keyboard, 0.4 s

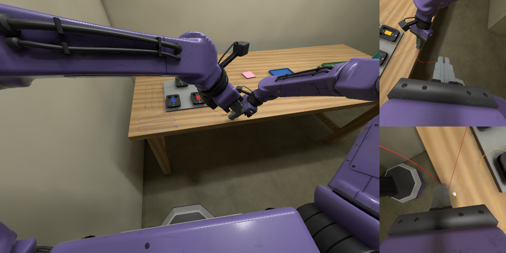R 217 493 444, -49 87 4, 9 0 100, 0. L 139 266 283, 65 73 21, 35 -3 -94, 3. Camera 536, 0 79 61, 100 0 0

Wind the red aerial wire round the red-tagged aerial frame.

R> d23 r1 w74 e6 L> d15 f12 w62 i1 q14 l6 x3
